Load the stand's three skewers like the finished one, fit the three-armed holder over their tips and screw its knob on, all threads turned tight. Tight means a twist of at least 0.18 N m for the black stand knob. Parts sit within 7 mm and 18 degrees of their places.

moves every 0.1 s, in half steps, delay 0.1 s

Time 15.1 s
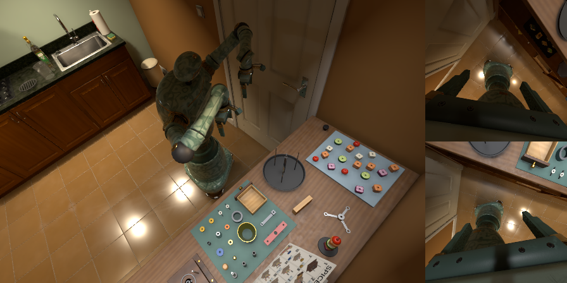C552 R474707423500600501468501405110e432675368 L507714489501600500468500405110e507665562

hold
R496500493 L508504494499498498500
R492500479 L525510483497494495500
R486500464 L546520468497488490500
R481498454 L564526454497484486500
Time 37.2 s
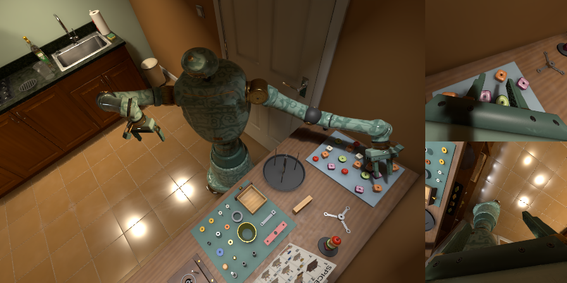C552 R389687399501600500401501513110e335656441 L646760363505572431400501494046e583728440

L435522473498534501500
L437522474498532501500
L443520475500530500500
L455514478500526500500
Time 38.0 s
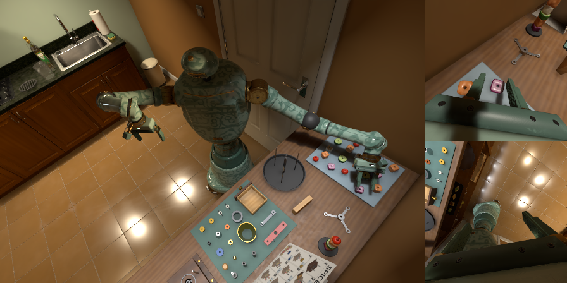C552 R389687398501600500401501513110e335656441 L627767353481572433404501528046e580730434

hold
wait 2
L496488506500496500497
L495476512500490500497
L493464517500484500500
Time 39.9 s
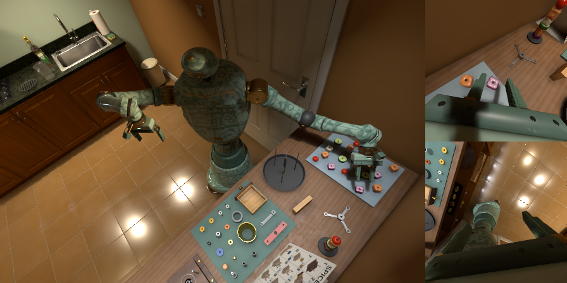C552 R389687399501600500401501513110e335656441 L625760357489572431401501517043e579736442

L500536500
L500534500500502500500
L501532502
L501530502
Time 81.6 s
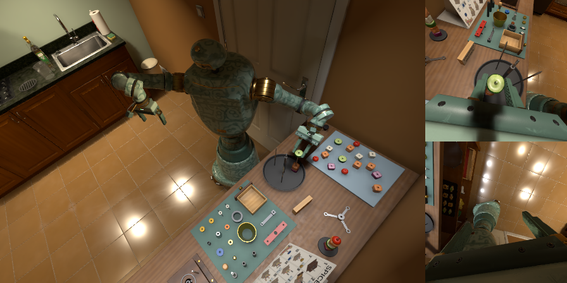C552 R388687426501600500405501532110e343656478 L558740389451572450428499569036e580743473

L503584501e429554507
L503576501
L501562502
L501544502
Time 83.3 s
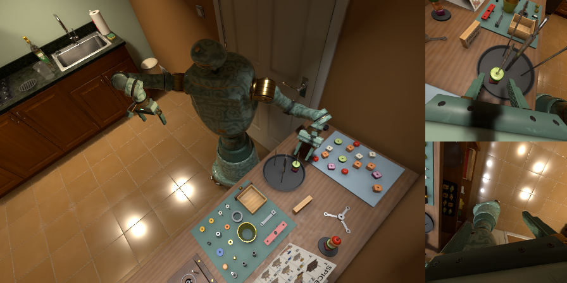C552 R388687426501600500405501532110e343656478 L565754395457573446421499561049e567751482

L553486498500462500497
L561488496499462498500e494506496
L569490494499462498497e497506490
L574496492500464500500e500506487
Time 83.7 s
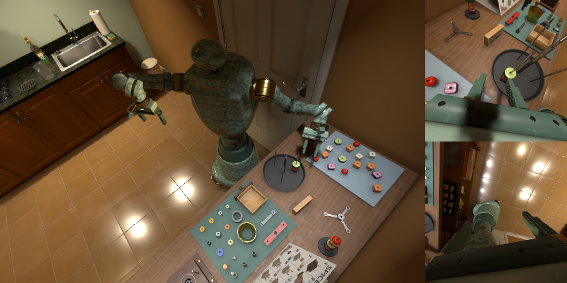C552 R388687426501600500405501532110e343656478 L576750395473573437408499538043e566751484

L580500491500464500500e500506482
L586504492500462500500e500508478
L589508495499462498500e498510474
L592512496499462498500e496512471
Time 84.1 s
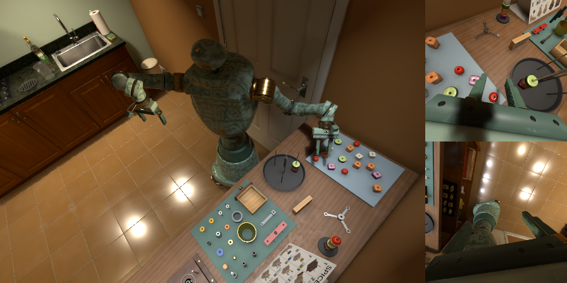C552 R388687426501600500405501532110e343656478 L592750394490573433401499513040e566752480

L596516499499462498497e494512467
L598522502499462498500e494512465
L601528505499462498500e493514463
L601534509499462498500
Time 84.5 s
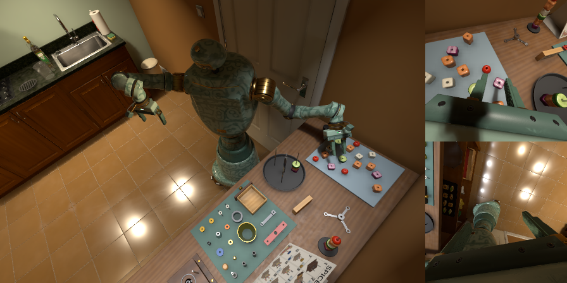C552 R388687426501600500405501532110e343656479 L612754393509573432401499486037e566754474

L599540515499462498500
L593544520499462498500
L583544523499466498500
L565536521499472498500
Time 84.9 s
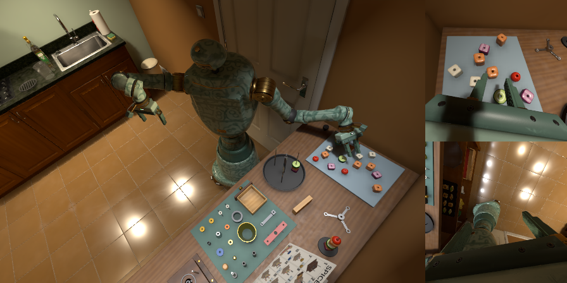C552 R388687426501600500405501532110e343656478 L632762396526573437408499461037e565756467

L544526516499480498500
L522514509
L509506504
hold
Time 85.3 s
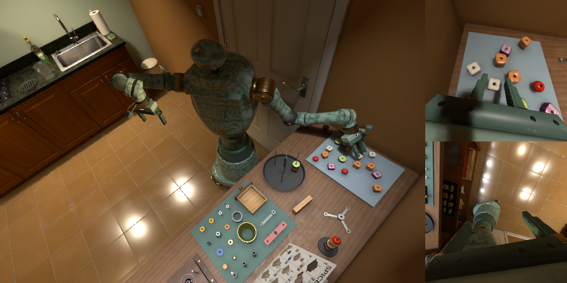C552 R388687426501600500405501532110e343656478 L642768400536572441415499448037e564757465

hold
hold
L499514498e491506491
L499530498
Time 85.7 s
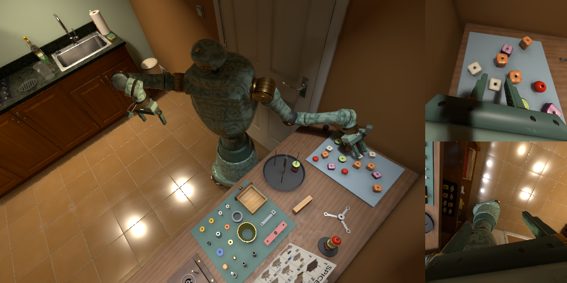C552 R388687426501600500405501532110e343656478 L642769400536572441415500448037e564757465

L499536498
L500530500502500499497
L500520500500500500496
L500508500500500500497
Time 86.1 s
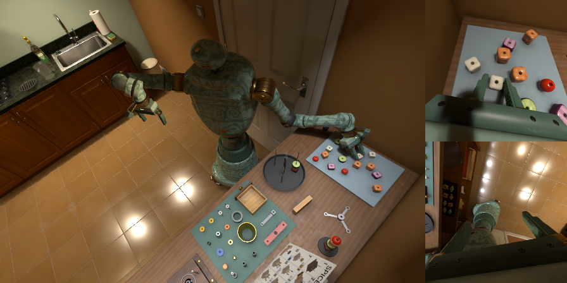C552 R388687426501600500405501532110e343656478 L642775399536573441415500448033e562758463

L500502500
L500500500500500500497
hold
L500498500500500500497
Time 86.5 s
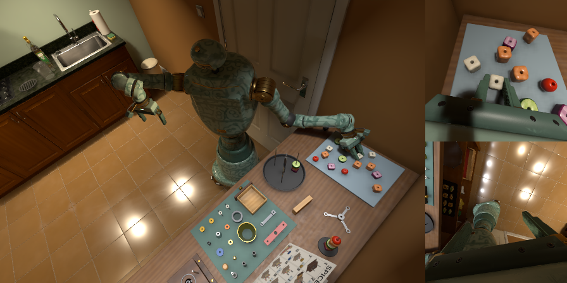C552 R388687426501600500405501532110e343656478 L642776399536572441415500448028e561758463

hold
hold
L499476503
L498450501500502500500
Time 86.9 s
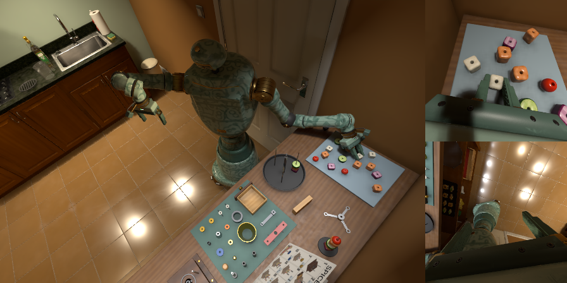C552 R388687426501600500405501532110e343656478 L642776399536573441415500448027e561758463

L492430497500510500500
L483424493500522500500e538478508
L468430489500532500500
L453440486500538500500
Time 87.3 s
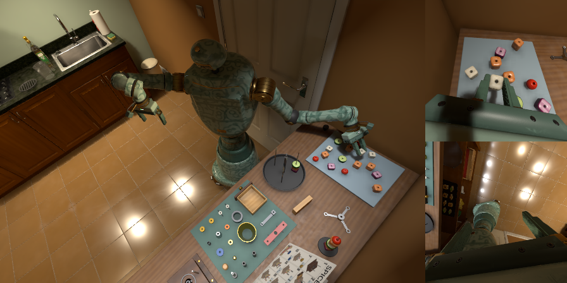C552 R388687426501600500405501532110e343656478 L639761398530572438410500457027e567755465

L435446482498540501500
L420446480498542501500
L407448480500542500500e520480526
L398450480501542502500e519478524
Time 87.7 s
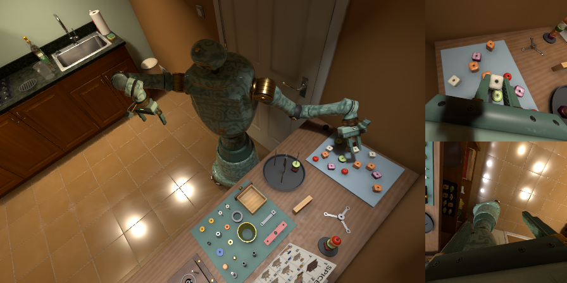C552 R388687426501600500405501532110e343656478 L625750394511572432401500484027e573750470

L392452481501542502500e521476523
L388454483501542502500e523474520
L385458485499542503500
L383460485499542503500
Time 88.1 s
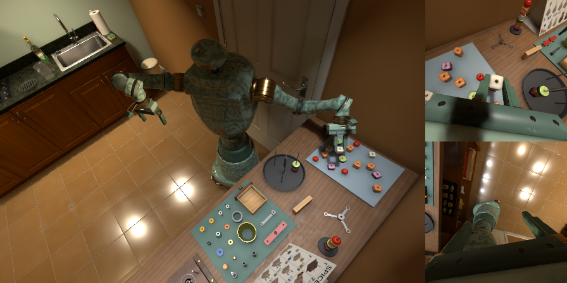C552 R388687426501600500405501532110e343656478 L603740390491572431401500513027e577746475

L387464490501542502500e524474503
L391466493501542502500e526474494
L394470495499542503500e526476489
L401474499499542503500e524478486
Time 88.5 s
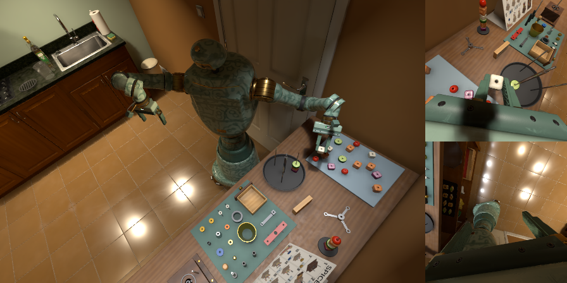C552 R388687426501600500405501532110e343656478 L580732388472572437409500541027e582740476

L407476502501540502500e524478481
L418480506501538502500
L438486507499530503500
L457490504499522503500
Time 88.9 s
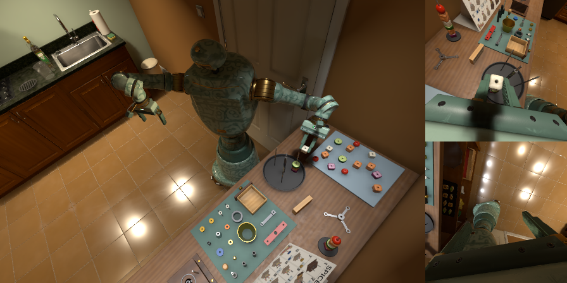C552 R388687426501600500405501532110e343656478 L562728388455572447423499564027e587735472

L479494502
L492498502500504500500
L498500501
hold
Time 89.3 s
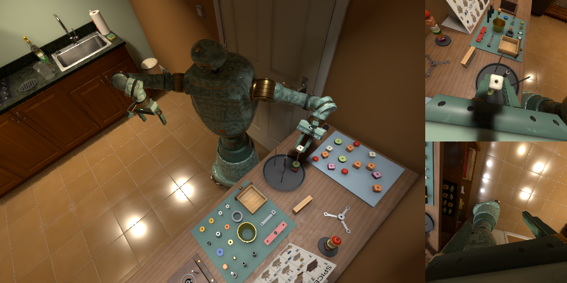C552 R388687426501600500405501532110e343656478 L558727389451572450428499569027e588734471

hold
L501510502
L502520504
L502524504
L501526502
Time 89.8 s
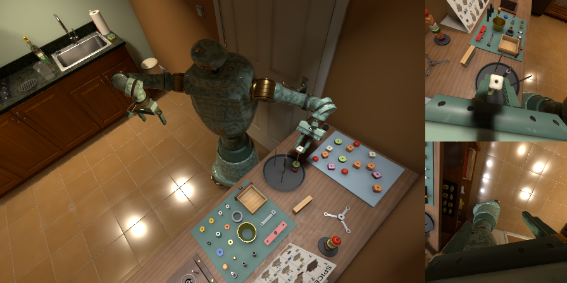C552 R388687426501600500405501532110e343656478 L558729389451572450428499569027e587735471

L500536500e472532507
L500550500
L500572500
L501588502
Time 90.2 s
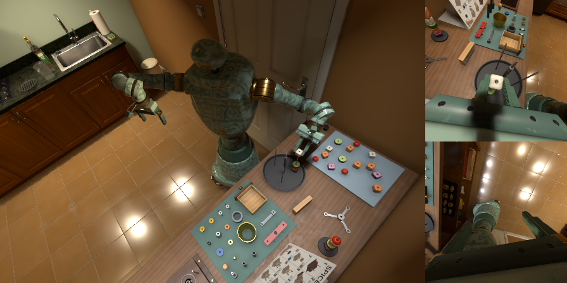C552 R388687426501600500405501532110e343656478 L558737389451572450428499569027e582741473

L501588502e429556514
L503576501e434548507
L503554501e453532504
L503536501499498498514e471520504
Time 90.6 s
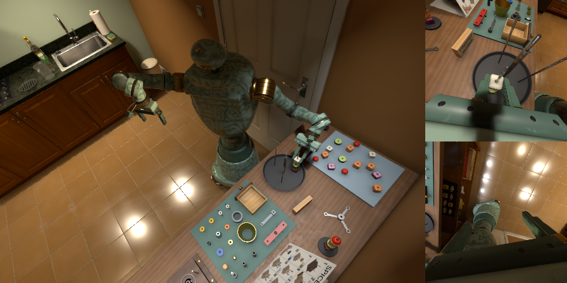C552 R388687426501600500405501532110e343656478 L558755389451572451428498569027e568752476

L501518502e486510503
L500506500e496502500
Le499498498
hold
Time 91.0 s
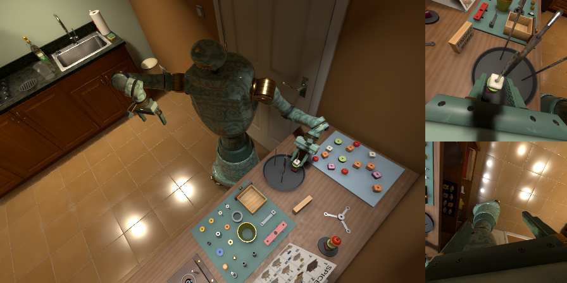C552 R388687426501600500405501532110e343656478 L558760389452572450428499569041e564755476

hold
L508484512
L522466520
L540456522502496499500
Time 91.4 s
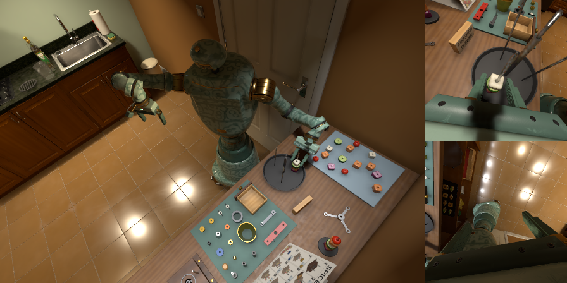C552 R388687426501600500405501532110e343656478 L559759390452572450428499569041e565754477

L560458512504490498500e546466506
L580478486504484498500e535480485
L596498463502478499503e527492464
L604512449500476500500e520498452
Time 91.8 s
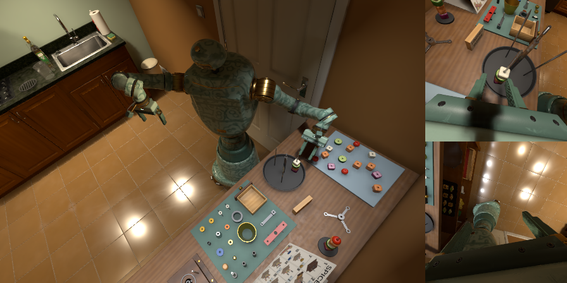C552 R388687426501600500405501532110e343656478 L571751392456573448423499564041e573748478

L605518447499476498500e515500445
L605518447501474497500e512500440
L604518449501474497500e511498438
L605520447499474498500e512496436
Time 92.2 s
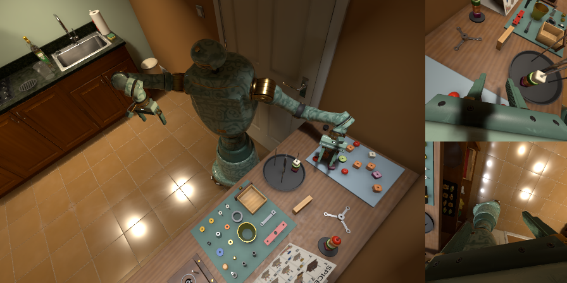C552 R388687426501600500405501532110e343656478 L592754381465574442414498550044e577747467

L603522448499474498500e511492434
L603524448499474498500e510488432
L603524448499474498500e512482431
L603526448497472499500
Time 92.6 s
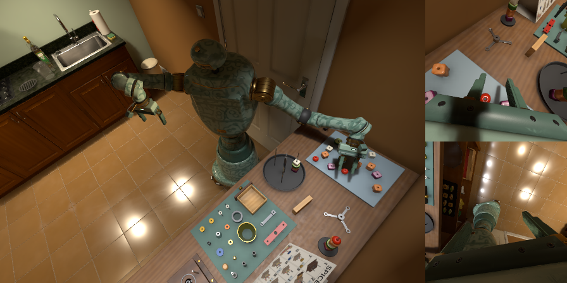C552 R388687426501600500405501532110e343656479 L613759371475574437406498535044e580745453

L601526447497472499500
L597528448499474498500
L591528454498474496500
L571522464498478496500
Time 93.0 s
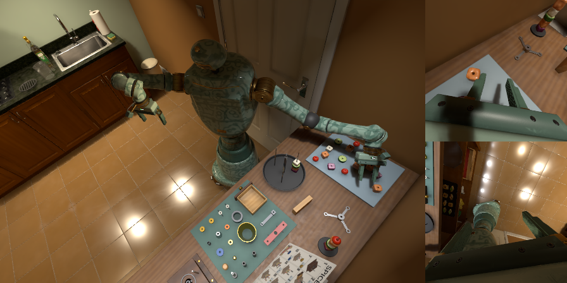C552 R388687426501600500405501532110e343656478 L634765360486573433402497518044e585737439

L550516475499484498500
L525508487499492498500
hold
hold
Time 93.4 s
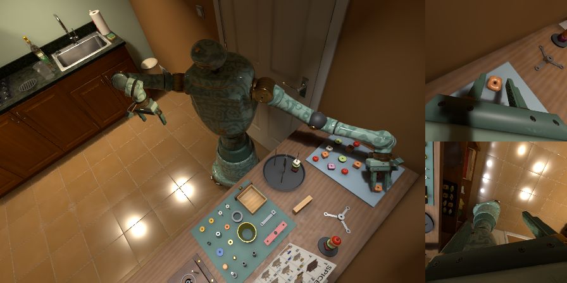C552 R388687426501600500405501532110e343656478 L644769354494572431400498507044e588729432

L500500500
hold
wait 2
L497498499
L495500498
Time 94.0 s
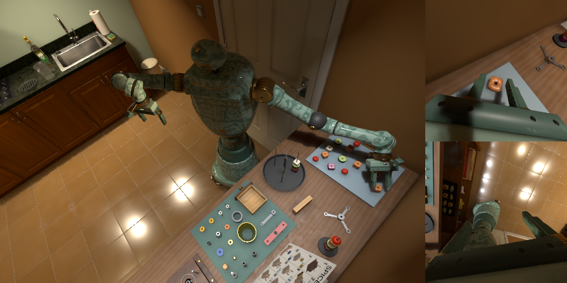C552 R388687426501600500405501532110e343656478 L645769354495572431400499507044e588729432

L496512497
L500524500
L500528500
L501526502500500500497
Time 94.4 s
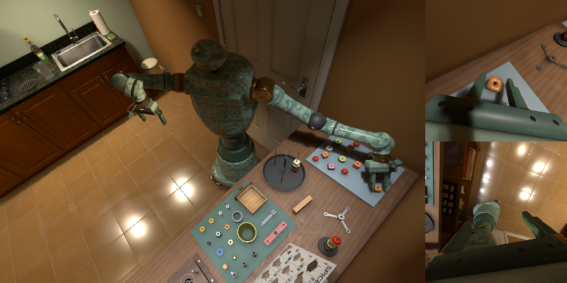C552 R388687426501600500405501532110e343656478 L644771353494572431400499507044e587730431

L501516502
L500506500500500500497
hold
L500500500500500500497
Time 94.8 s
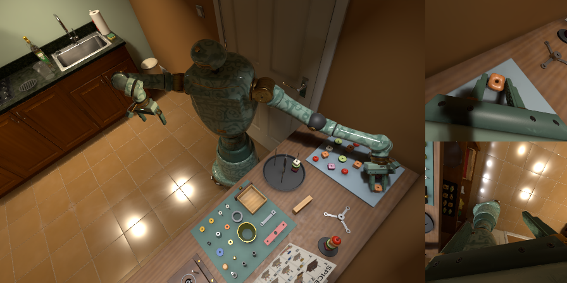C552 R388687426501600500405501532110e343656478 L644775354494572431400499507038e587730431

hold
L501498502500500500497
hold
L500498500500500500497
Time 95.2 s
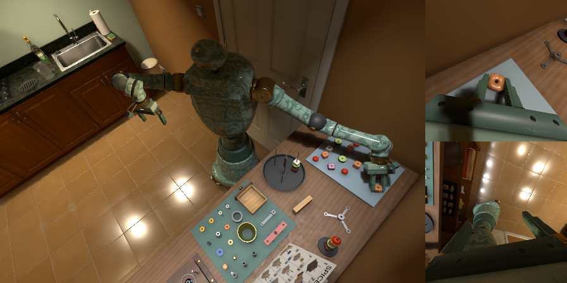C552 R388687426501600500405501532110e343656478 L644775353494572431400499507032e587730431

L500500500
hold
hold
L498476501
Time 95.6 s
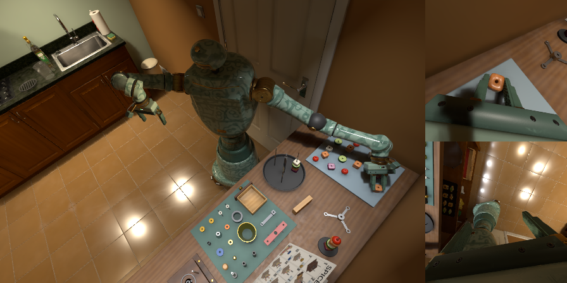C552 R388687426501600500405501532110e343656478 L644775353494572431400499507030e587729431

L495450503500502500500
L479426508500506500500
L459416516498512501500
L431422528498516501500
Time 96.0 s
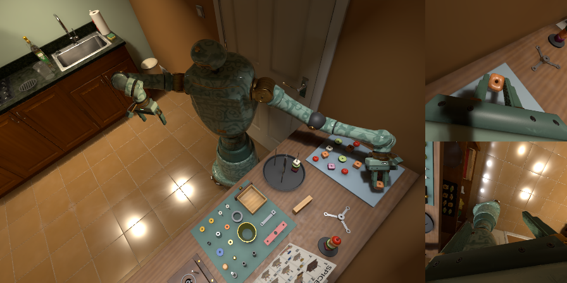C552 R388687426501600500405501532110e343656478 L641764354493572431400499509030e587731433

L407436538500520500500
L397448545500522500500
L392452548500524500500e482534554
L392456548501524502500e489524553
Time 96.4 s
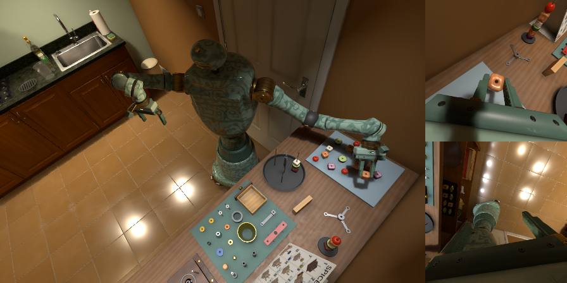C552 R388687426501600500405501532110e343656478 L624751362485572432402500522030e584739443

L391456546501524502500e495514556
L389458547501524502500e500506558
L389458547501526502500e504498556
L390460549502526504500e507492553
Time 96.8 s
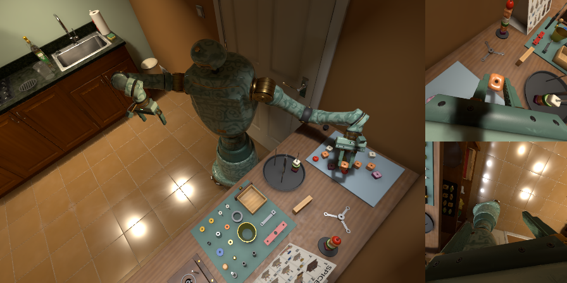C552 R388687426501600500405501532110e343656478 L605743371476572435406500535030e583743455

L389460547502526504500e509488549
L387460546501528502500e510484542
L388460545501530502500e513482534
L392462544499530503500e514480524
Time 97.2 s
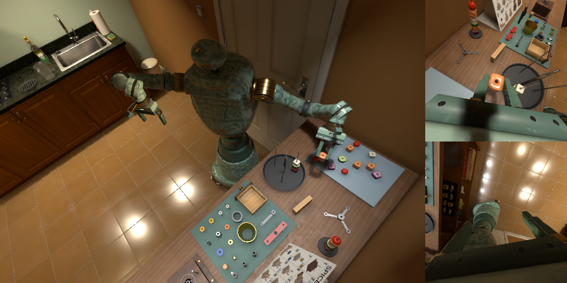C552 R388687426501600500405501532110e343656478 L579733381464573441415500552030e584741465

L398466538500528504500e514480515
L418474528501526502500e513482504
L445482519501520502500
L469490509
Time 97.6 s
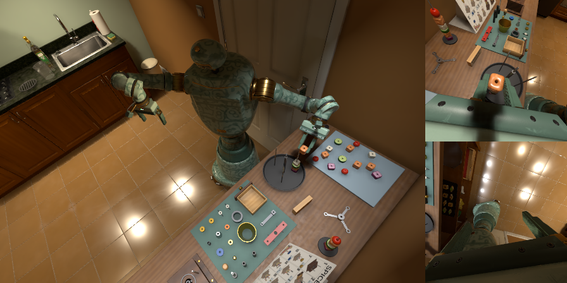C552 R388687426501600500405501532110e343656478 L561726388454572449426500567030e587737468

L488494504499504503500
L498498501
hold
hold
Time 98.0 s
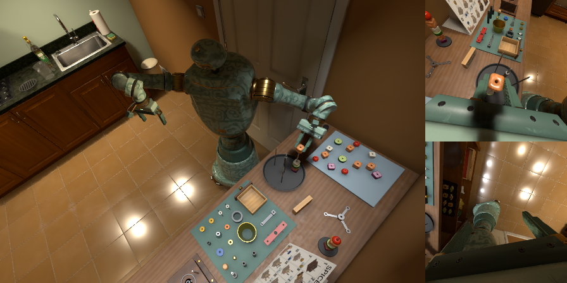C552 R388687426501600500405501532110e343656478 L558726389451572450428499569030e587736468

L498508501
L499518503
L499522503
L501522502
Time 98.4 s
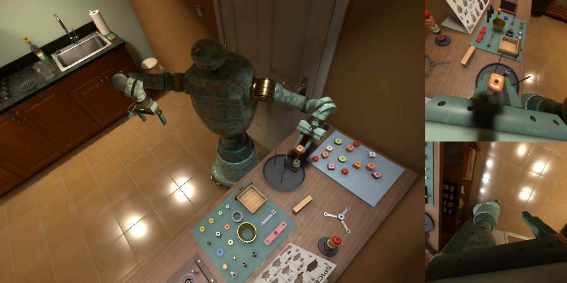C552 R388687426501600500405501532110e343656478 L558727389451572450428499569030e586737469

L500528500
L501538502
L501556502e454546510
L503570501
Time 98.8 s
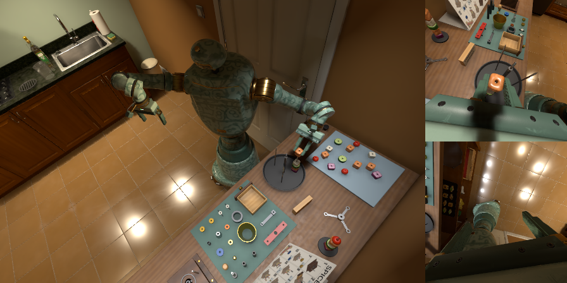C552 R388687426501600500405501532110e343656478 L558735389451572450428499569030e582742471

L502570499
L501560502
L501544502
L501528502500500500514
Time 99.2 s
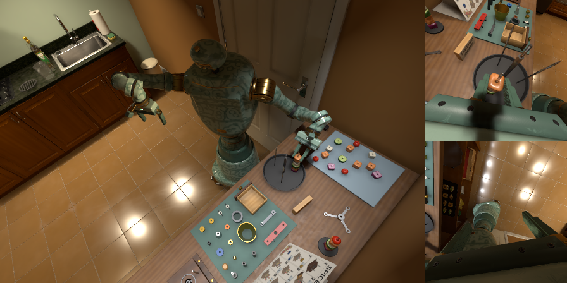C552 R388687426501600500405501532110e343656478 L558749389451572450428499569030e571751473

L500514500
hold
L500500500
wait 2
L510484511e509494504
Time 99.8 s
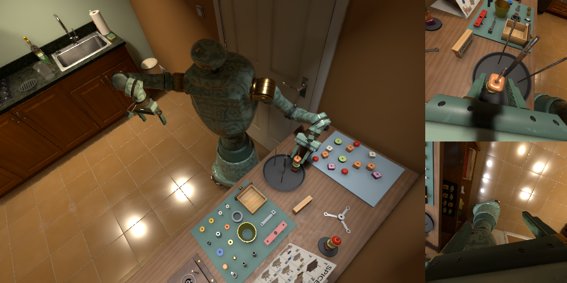C552 R388687426501600500405501532110e343656478 L558752389451571450428499569044e567753474

L520470521
L535464525
L550470524502500499500
L569498508504500498500
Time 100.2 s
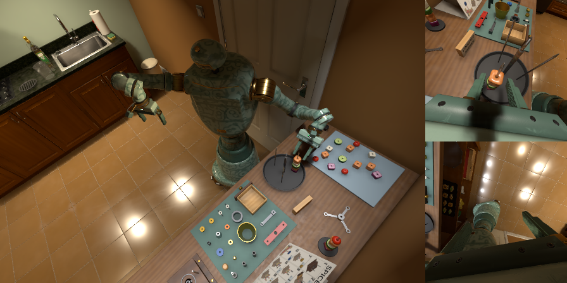C552 R388687426501600500405501532110e343656478 L562747393451572450428499569044e572750476

L586526488502502499497e516494478
L590544474e510504461
L591546472501502497500e511502456
L591546472501502497500e516496452
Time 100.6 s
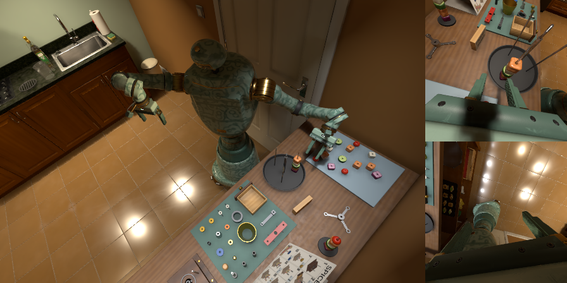C552 R388687426501600500405501532110e343656479 L578751392450572452429498570041e576747473

L594544473499504498500e518492446
L593544471499504498500e521488440
L590542470499504498500e522482433
L588540471499504498500e525474429
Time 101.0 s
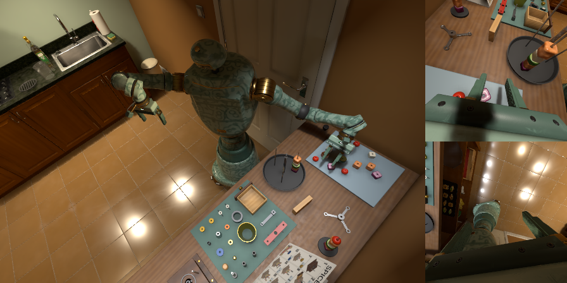C552 R388687426501600500405501532110e343656478 L597760386448572453431498573041e581744462

L583534474499506498500e526466427
L563526479499504498500
L544516485499502498500
L523508493
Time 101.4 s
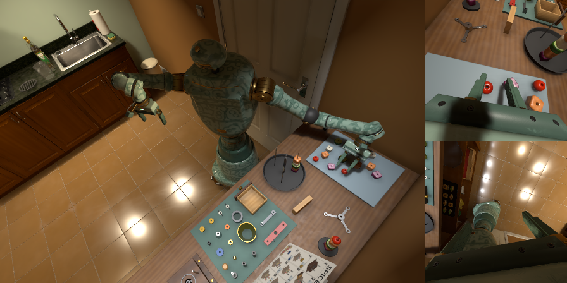C552 R388687426501600500405501532110e343656479 L612766381446571455434498575041e586738448

hold
L502502499
hold
hold
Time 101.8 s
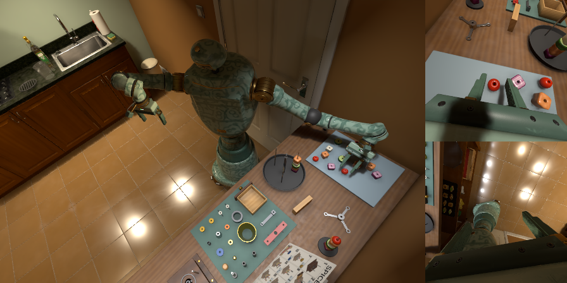C552 R388687426501600500405501532110e343656478 L616768380446571455435498576041e587736445

hold
hold
L498510501
L498520501
L498526501
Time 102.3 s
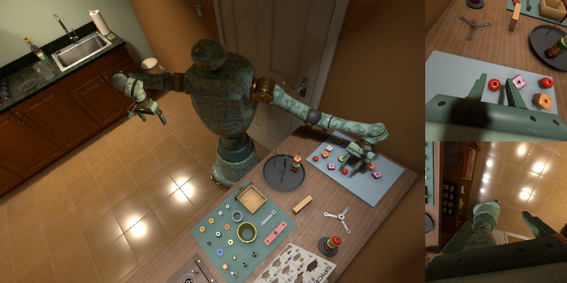C552 R388687426501600500405501532110e343656478 L616769380446571455435498576041e586736445

L498526501
L500524500
L502520499500500500497
L503514501
